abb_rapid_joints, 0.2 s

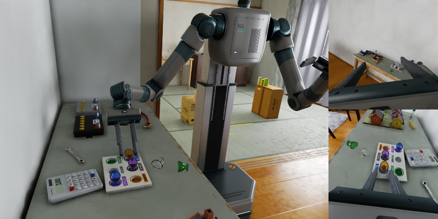R joints -15 31 48 96 60 -69 142, 435 -693 27, 71 0 -71, 0 -100 0, 41. L joints 20 13 -11 124 -107 64 -4, 568 0 328, 38 -92 -7, -83 -37 43, 128. Torso joints 759. Camera 1162 -811 443, -90 31 -32, 31 95 4
T_ROB_R: MoveAbsJ [-15.4,30.6,47.8,96.4,60.1,-69.5,141.9], vmax, fine, tool0;
T_ROB_R: g_MoveTo 41.0;
T_ROB_L: MoveAbsJ [20.1,13.4,-11.1,124.0,-107.0,64.4,-3.9], vmax, fine, tool0;
T_ROB_L: g_MoveTo 128.0;
Set_torso [758.8];

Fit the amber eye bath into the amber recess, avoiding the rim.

T_ROB_R: MoveAbsJ [-15.4,30.7,47.8,96.4,60.1,-69.6,142.0], vmax, fine, tool0;
T_ROB_R: g_MoveTo 38.3;
